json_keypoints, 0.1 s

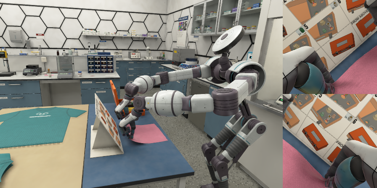R 890 53 860, -21 -3 -98, 93 31 -21, 0, tips 19 49 154, 27 62 155, 9 56 79. L 857 282 859, -20 -4 -98, -98 6 20, 0, tips 19 -48 154, 26 -63 155, 9 -56 79. Base. Camera 903 1322 1445, -10 -95 -28, -99 10 3
{"right": {"points": [915.0, 56.4, 977.2, 880.9, 49.8, 861.9, 899.4, 56.1, 857.8], "thumb": [19.1, 48.6, 153.8], "index": [26.6, 62.4, 154.5], "middle": [8.7, 55.9, 78.5]}, "left": {"points": [881.3, 286.8, 976.8, 847.4, 282.7, 861.3, 867.0, 281.5, 857.4], "thumb": [18.7, -47.9, 153.6], "index": [25.5, -62.9, 154.7], "middle": [8.8, -55.7, 78.8]}, "base": [0.0, 0.0, 0.000]}

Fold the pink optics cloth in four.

{"right": {"points": [911.2, 55.2, 979.5, 877.7, 49.0, 864.0, 896.3, 55.3, 860.0], "thumb": [22.8, 70.3, 146.4], "index": [28.7, 43.4, 147.1]}, "left": {"points": [877.1, 285.8, 978.6, 844.3, 281.9, 862.8, 863.9, 280.7, 859.0], "thumb": [23.1, -68.1, 146.8], "index": [28.6, -44.4, 146.9], "middle": [8.8, -55.3, 79.2]}, "base": [0.0, -0.1, 0.000]}
